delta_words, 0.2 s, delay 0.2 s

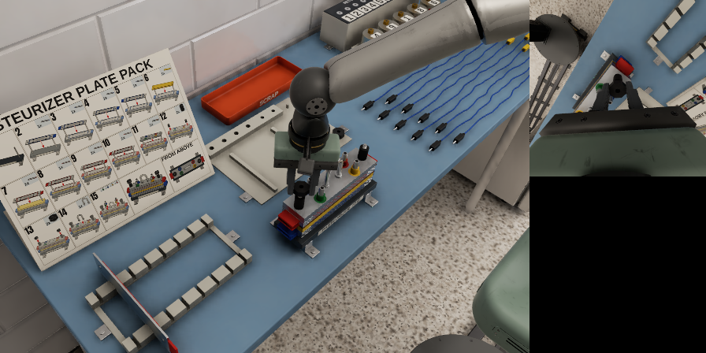R 96 704 626, 0 100 0, -100 0 3, 29. Base. Camera 1724, 3 73 68, 100 -4 0

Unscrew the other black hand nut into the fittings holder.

R right 7 up 29 away 35 cw 4 close 29 B500500500
